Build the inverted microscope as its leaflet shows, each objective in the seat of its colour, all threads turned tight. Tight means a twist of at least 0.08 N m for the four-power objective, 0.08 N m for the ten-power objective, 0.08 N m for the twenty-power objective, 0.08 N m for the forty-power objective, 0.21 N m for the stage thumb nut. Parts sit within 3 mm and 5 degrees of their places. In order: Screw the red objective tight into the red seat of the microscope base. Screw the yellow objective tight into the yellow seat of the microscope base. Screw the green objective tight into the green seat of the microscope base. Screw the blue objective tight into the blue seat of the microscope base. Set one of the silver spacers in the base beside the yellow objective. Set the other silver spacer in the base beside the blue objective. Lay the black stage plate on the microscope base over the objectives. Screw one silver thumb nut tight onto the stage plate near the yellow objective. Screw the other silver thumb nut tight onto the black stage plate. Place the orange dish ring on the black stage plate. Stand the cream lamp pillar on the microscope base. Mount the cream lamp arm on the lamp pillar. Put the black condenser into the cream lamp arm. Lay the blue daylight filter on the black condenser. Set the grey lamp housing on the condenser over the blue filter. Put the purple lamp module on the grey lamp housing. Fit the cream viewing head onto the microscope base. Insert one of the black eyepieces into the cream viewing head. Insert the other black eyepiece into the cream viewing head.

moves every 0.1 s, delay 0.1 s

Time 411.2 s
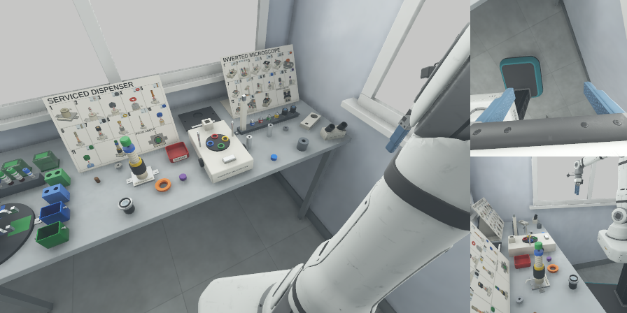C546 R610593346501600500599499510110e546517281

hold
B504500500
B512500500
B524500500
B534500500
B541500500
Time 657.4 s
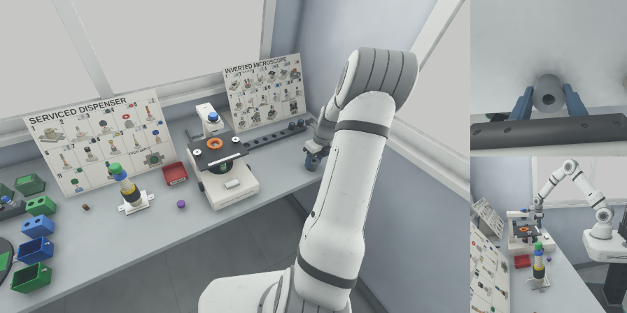C546 R579664396500600500590500544046e556542332

R499497500500500500490
R497483499500500500490
R492467499
R477455499
R462452499501500500500
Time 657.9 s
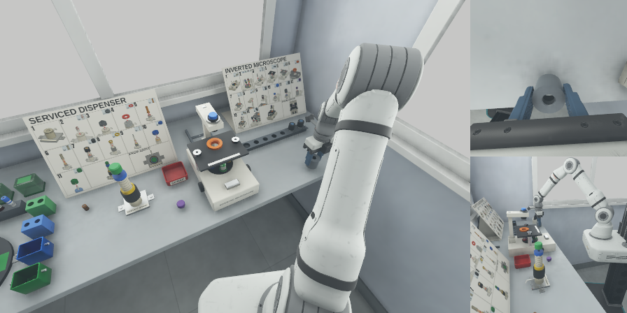C546 R578658396500600500590500544045e554539329

R451453498
R447456498
R446458499500500501500
R446458499
R446458498501500501500
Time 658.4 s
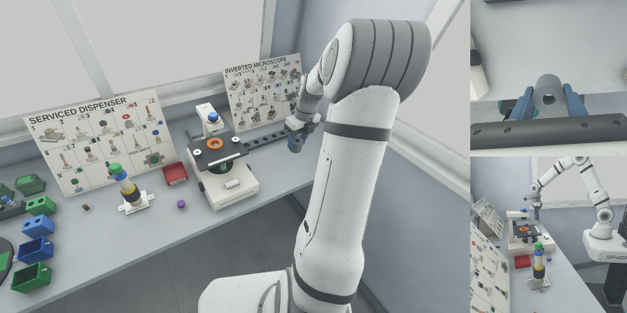C546 R554634396500600501590499544045e541528316

R446458498
R445459499501500501500
R445460499
R445460499501500501500
R444461498
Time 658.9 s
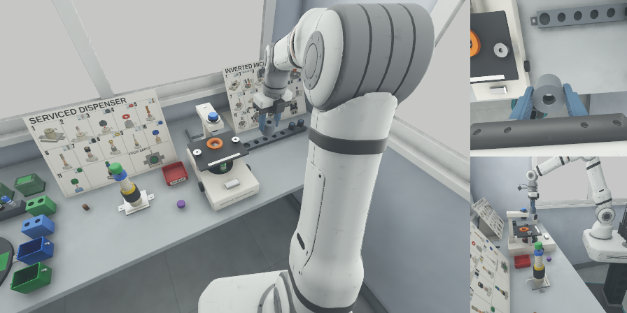C546 R526613395499600503590499544045e531522306

R444461499501500501500
R444461499
R444461499501500502500
R446465498
R455483499
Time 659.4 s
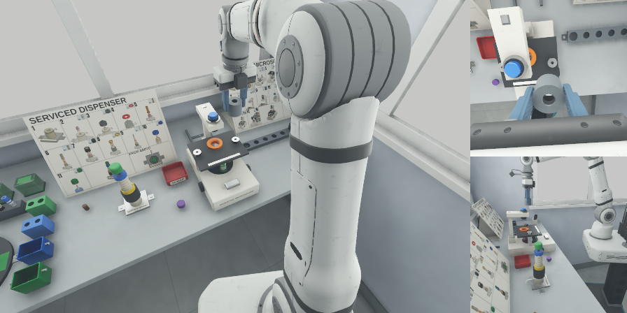C546 R497593395498600505590500544045e523522303

R468501501
R484508502
hold
R500500499
hold
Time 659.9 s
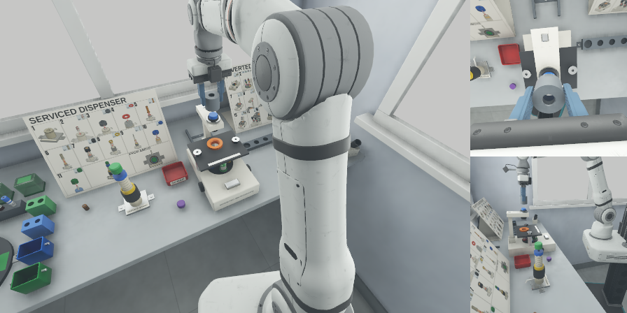C546 R482590395497600505590501544045e518523305

R500502500
R501511500
R501520501
R500522502501500500500
R499518501
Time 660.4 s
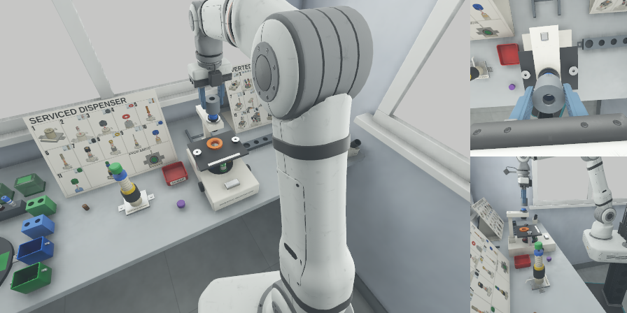C546 R482594395497600505590501544045e518524306

R500513500
R500509500
R500505500
hold
hold
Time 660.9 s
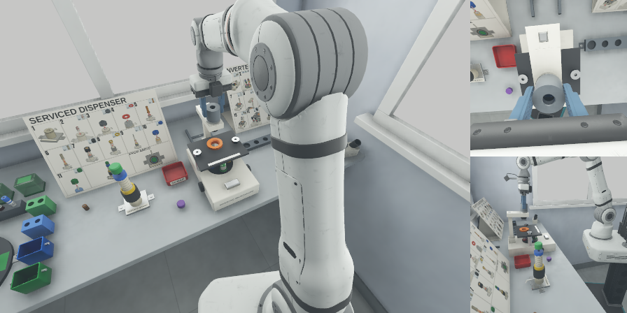C546 R482600395497600506590500544045e517524307

R500500500500500500510
R500499500
R500498500
R500495500
R500486499
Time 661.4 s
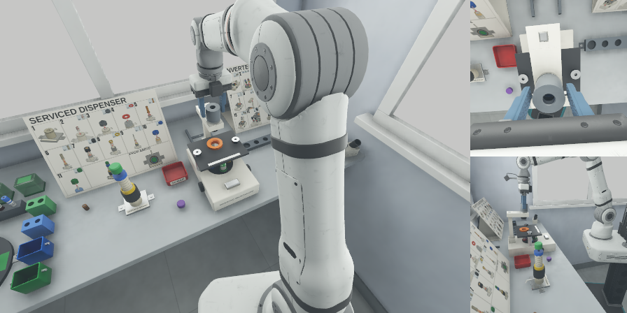C546 R482600395497600506590500544055e517524307

R500476496
R497472482499503499500
R492478467499506498500
R485500457499508498500
R480523454499508498500
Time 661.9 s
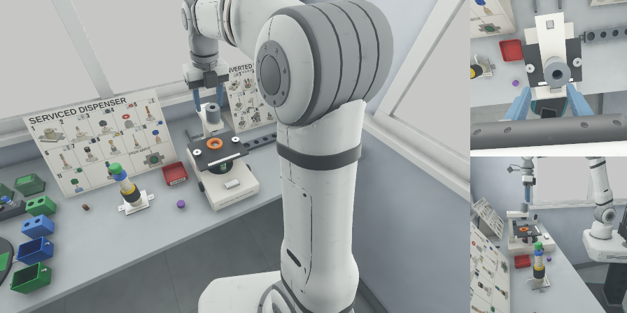C546 R480590386499600505592499539055e518521300

R477540459498506498500
R476546464498504499500
R476550469499503500500
R476552471499502501500
R476553473498502501500
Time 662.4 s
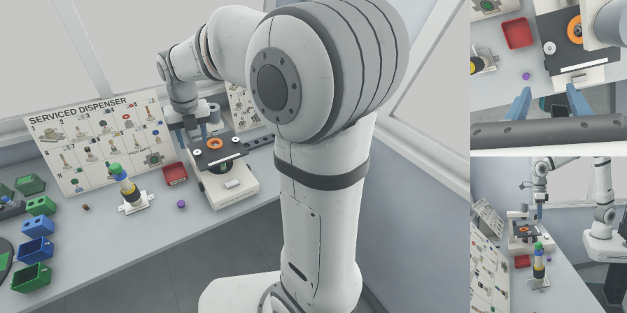C546 R468612367501600503595498531055e516519293

R476554475
R478555477499501500500
R480556478499501501500
R483558480499501501500
R485558484
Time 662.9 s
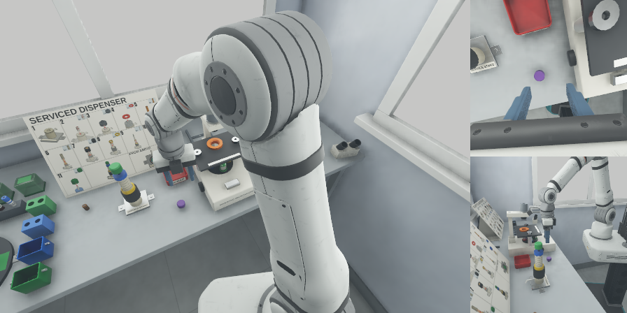C546 R456640354500600501596500528055e506523298

R490550490
R495538495
R499520498
R500507499
hold
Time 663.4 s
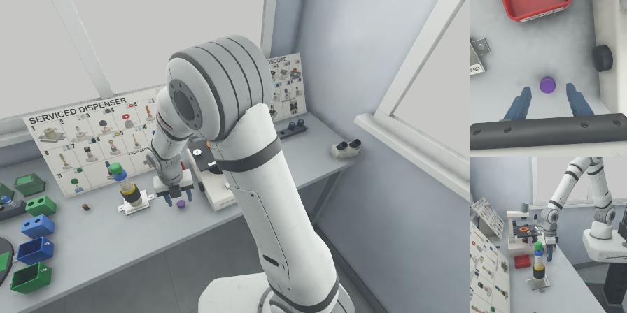C546 R453660350500600500596500528055e495531306

hold
hold
hold
R499504501500500500487
R498509502
R498512502
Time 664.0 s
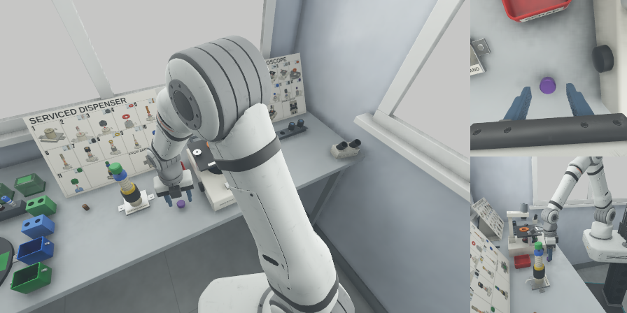C546 R453661351500600500596500528051e495531307

R499512501
R500507500
hold
R500500500
hold
R500500500500500500460
R500500500500500500460
R500500500500500500460
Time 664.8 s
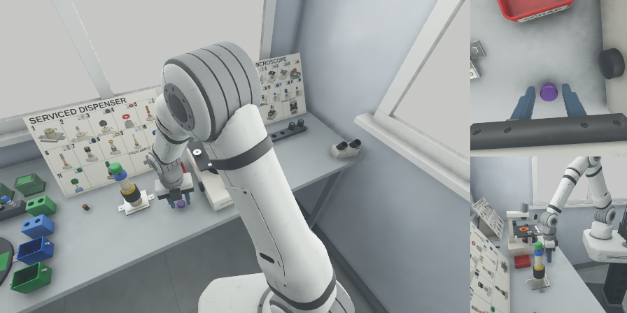C546 R452665351500600500596500528042e492533309

R500500500500500500460
hold
hold
R500497500
R501485500
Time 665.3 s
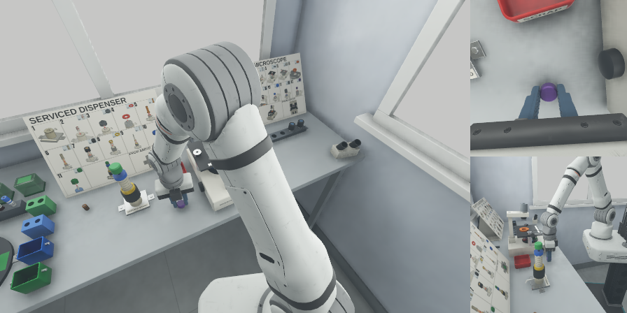C546 R452665351500600500596500528026e492533309

R502469502
R506453507
R510444513500501500500
R514441518
R516442521500501500500
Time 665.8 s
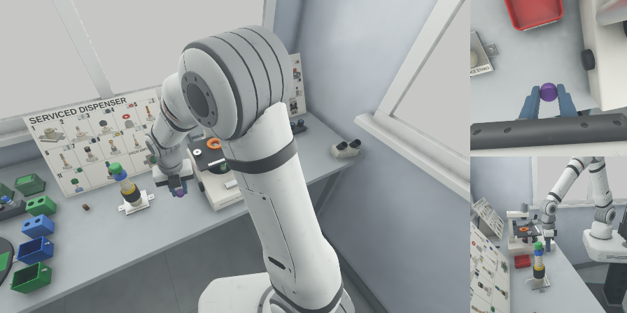C546 R454648354500600501596500528026e501527302

R517443523501501500500
R518444523
R519444523501501500500
R520445524
R521446525501501500500
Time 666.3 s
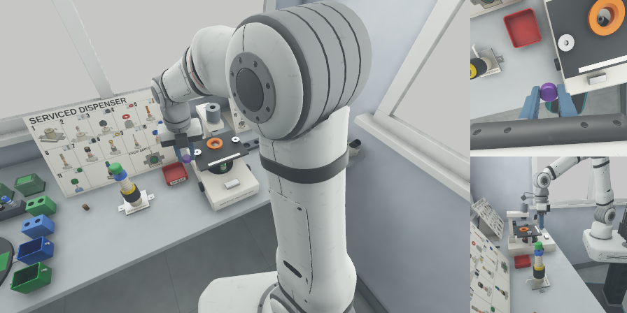C546 R463618365499600502596500526026e513521295

R521447527
R521448529501500501500
R522450532502499501500
R523455537
R523463540502498500500
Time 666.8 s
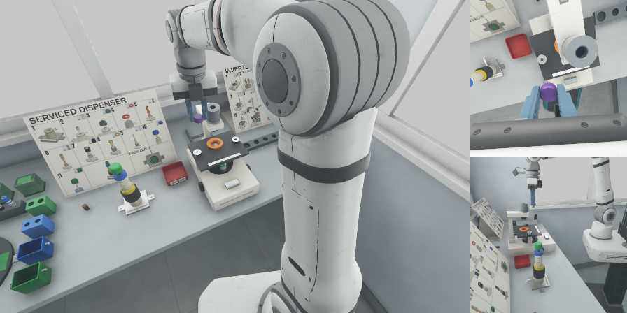C546 R475591380498600504597501526026e518520296

R518486534
R512506524502499500500
R505511512
hold
hold
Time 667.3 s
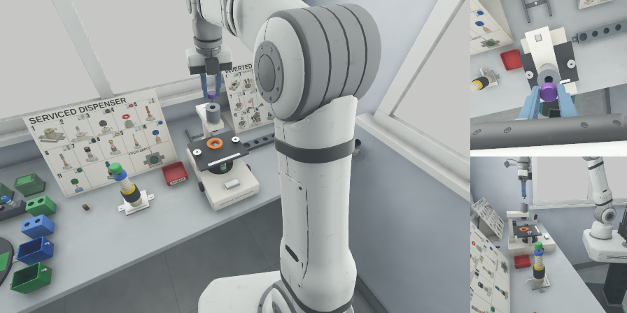C546 R483584394498600506596501528026e518523304

hold
R499510500
R499519501
R499519501
R500512501
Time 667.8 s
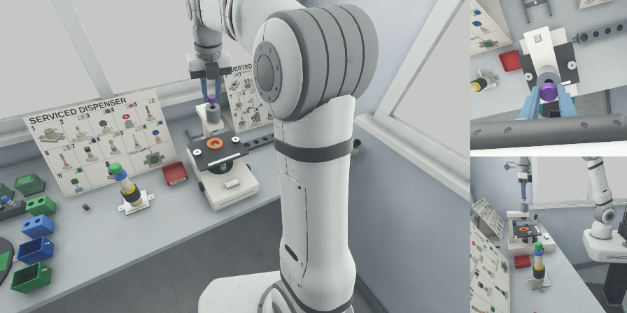C546 R482588395498600506596500528026e518523305

R500508500
R500509500
hold
R500501501
hold
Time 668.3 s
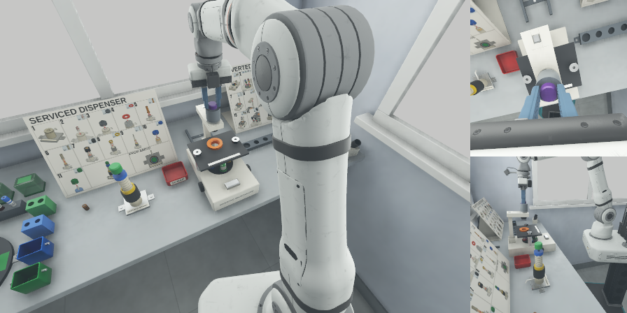C546 R482593395498600506596500528026e518523305

R500499500
hold
hold
hold
R500499500500500500538
hold
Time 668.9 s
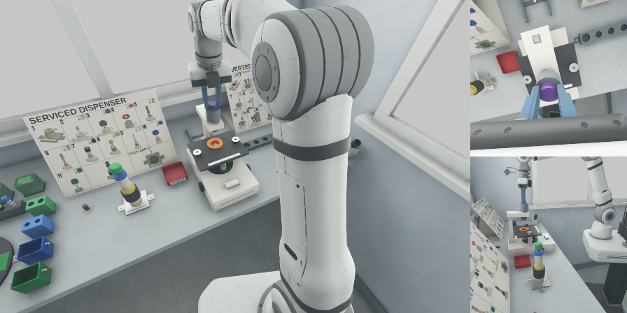C546 R482593395498600506596500528026e518523305

R500498500
R501495500
R504484499500501500500
R511475499500503500500
R532478503500511499500
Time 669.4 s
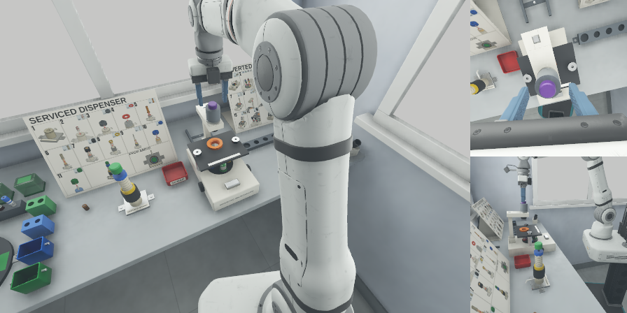C546 R483589395498600506596500527064e518523305

R554490507500519497500
R565505510500523496500
R566516510501523496500
R563523511502523496500
R563526511502523495500
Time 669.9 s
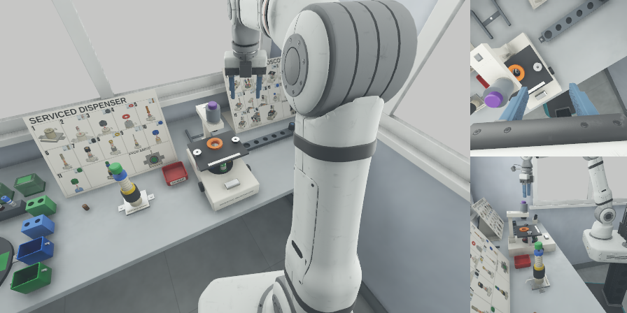C546 R512589399505600507600496493064e525522303

R562528511502523495500
R561530511503522495500
R561531511504522494500
R561530511504522494500
R561530511505522495500
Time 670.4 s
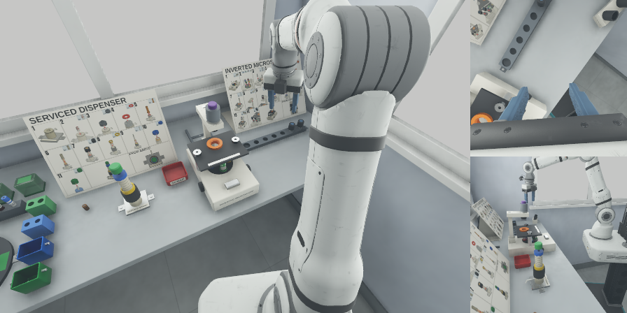C546 R543604404516598507588489454064e532524308

R561531511505522495500
R561531510506521495500
R560531511506521495500
R560531511506521495500
R560532512507521495500
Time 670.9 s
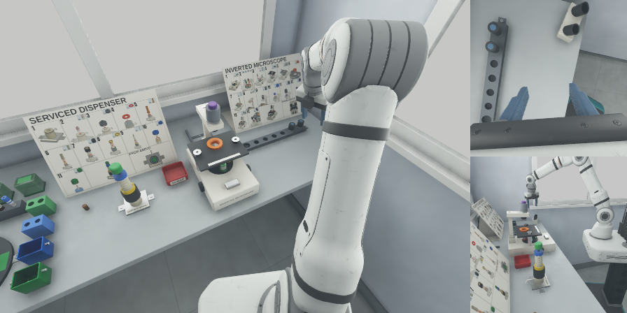C546 R575619409526596508563489423064e542529318

R560532511508520495500
R560532511508520495500
R558534511508519495500
R555537511507517496500
R543535509505512497500
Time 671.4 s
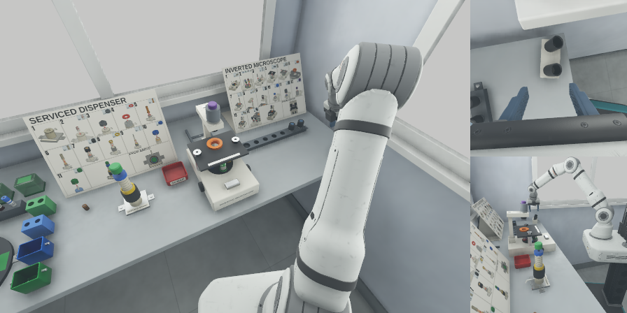C546 R605637414536593509532497405064e554539329

R529530506504507498500
R514518504
R505506502501501499500
R500500501
hold
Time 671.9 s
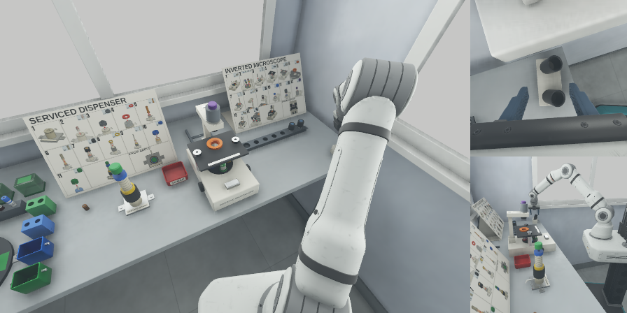C546 R616647417539591509522500403064e561548336

R500502500
R505510500
R510521501
R513528503
R513529503
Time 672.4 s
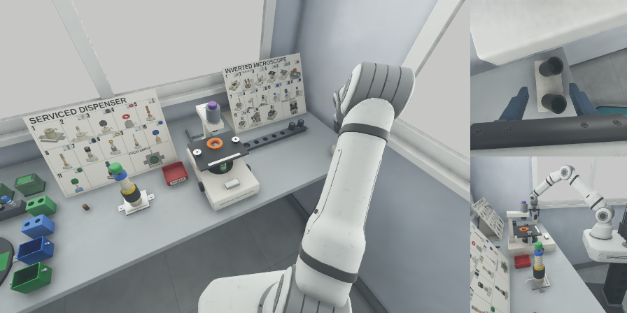C546 R619652417540591509523500403064e563550338

R513528502
R512525502
R507516502
hold
hold
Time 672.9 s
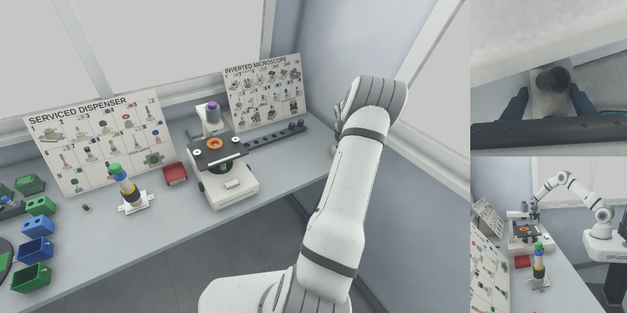C547 R624664418540591509523500403064e568559342

hold
R500500500500500500460
R500500500500500500460
R500500500500500500460
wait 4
R500499499500500500460
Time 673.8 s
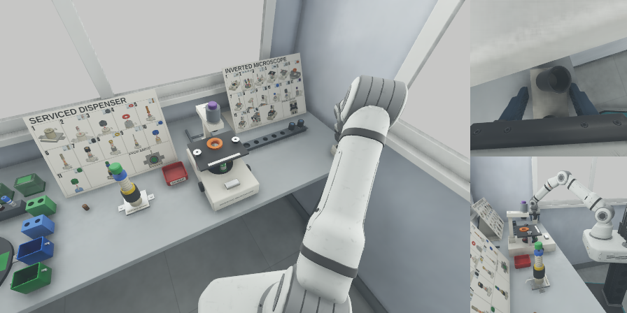C546 R624664418540591509523500403063e568559343

R500499499500500500460
R500499500500500500490
R499497499500500500490
R494486496500500500490
R485476491
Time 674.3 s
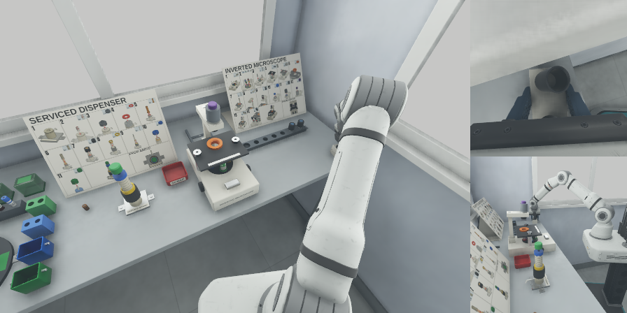C546 R624664418540591509523500403050e568558342

R467478480501501501500
R451489470502501502500
R443497464
R442498463501498501500
R443495462500497501500
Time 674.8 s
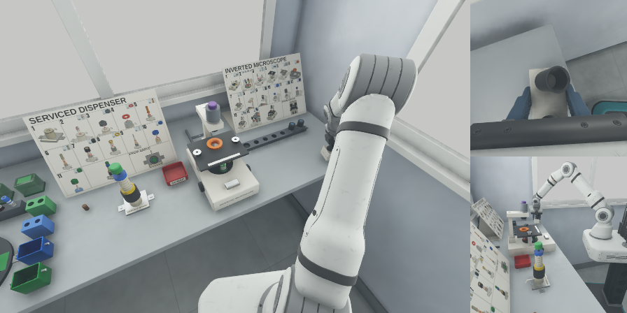C546 R606657407538592511522503402050e558544334

R444489462500497500500
R445484462499496500500
R445483462499495500500
R445485462499495500500
R444488462499496500500
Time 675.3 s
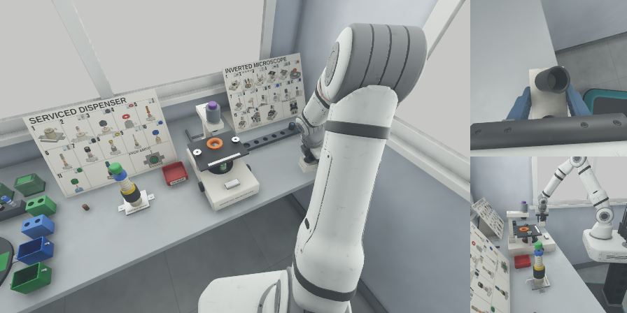C546 R577652388537592514529503404050e543529318

R443490463499496500500
R443491463499496500500
R443490463499496500500
R443489463500496500500
R442489464500496500500
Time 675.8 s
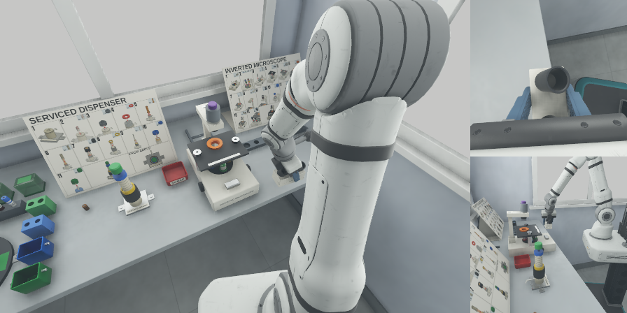C546 R547647369537592515536501407050e530521301

R442489465499496500500
R441488467499496500500
R441489472499496500500
R449492488499497500500
R461495505499498500500
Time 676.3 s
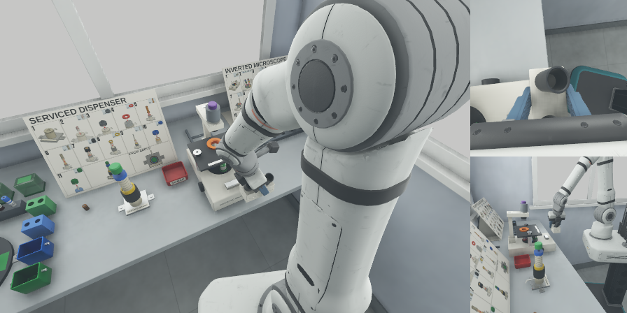C546 R518641352537591518542501409050e523517287

R478498509
R492498504
hold
hold
R494502511
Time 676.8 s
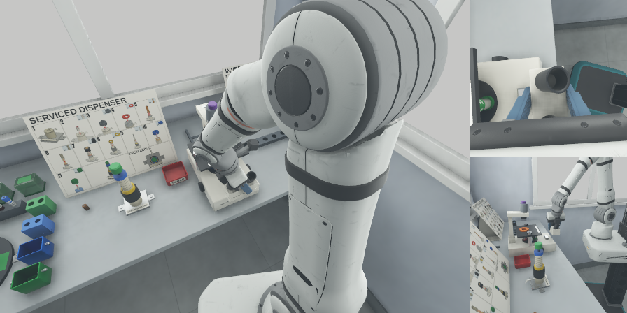C546 R507640353536591518544500410050e519518289

R488505521
R484507529
R485507528500499500500
R490507518
R496508507
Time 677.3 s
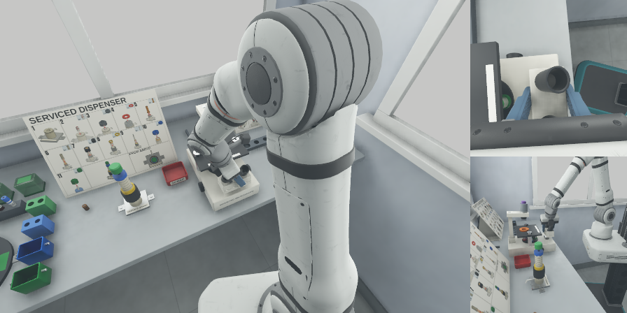C547 R502643363537591518544500410050e514522298

R499508500
R500508499
R500508499
R501508500
R500505500
